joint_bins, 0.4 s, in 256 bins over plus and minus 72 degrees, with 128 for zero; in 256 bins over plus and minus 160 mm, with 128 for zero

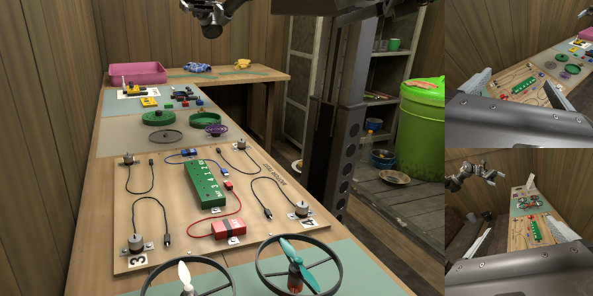R joints 21 48 -5 133 -60 11 -113, 423 -163 441, 25 94 -25, 97 -24 7, 110. L joints -24 63 42 121 -53 20 -131, 438 417 441, 64 -68 -34, -77 -58 -28, 110. Torso joints 930. Base. Camera 957 841 449, -47 -78 -41, -86 52 0

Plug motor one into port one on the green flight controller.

128 128 128 128 128 128 128 255 128 128 128 128 128 128 128 255 128 142 127 108
